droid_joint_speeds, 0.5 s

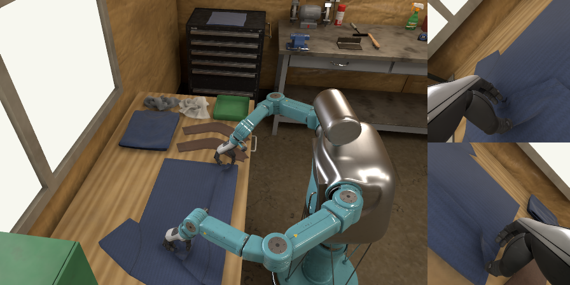R joints 91 46 -84 111 56 -79 67, 543 -181 858, -15 0 -99, 99 0 -15, 45, tips 14 17 124, 21 77 125, 4 77 126. L joints 95 45 -85 69 75 -61 22, 669 322 863, -15 1 -99, -99 9 15, 45, tips 15 -17 124, 21 -77 126, 4 -77 125. Torso joints 211. Base. Camera 452 1007 1979, 10 -76 -64, -99 -14 1

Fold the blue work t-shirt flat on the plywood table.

[-0.01, 0.01, -0.08, 0.01, -0.26, 0.15, 0.10, 0.53, 0.000, 0.000, 0.000, 0.000, 0.000, 0.000, 0.000, 0.000, 0.000, -0.05, 0.00, 0.02, 0.00, -0.13, 0.22, 0.05, 0.53, 0.000, 0.000, 0.000, 0.000, 0.000, 0.000, 0.000, 0.000, 0.000, -0.001, 0.000, 0.000, 0.000]
